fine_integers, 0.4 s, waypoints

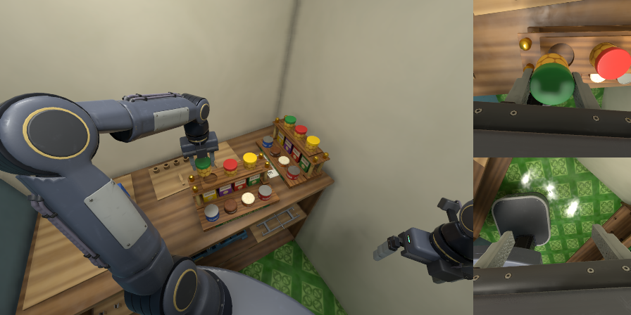R 310 -288 233, 0 0 -100, 0 -100 0, 110. L 405 308 229, 0 0 -100, 64 -77 -1, 53. Base. Head 23 46. Camera 46 31 727, 63 27 -73, 39 -92 0
31009,-28826,23256,31411,1,-24,11000,40487,30829,22903,-29479,-10702,50,5296,0,0,0,3972,8110

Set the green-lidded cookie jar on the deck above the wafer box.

31006,-28822,23255,31416,1,-37,11000,41915,29672,18529,-29517,-10716,2,4297,-1,2,0,3969,8110
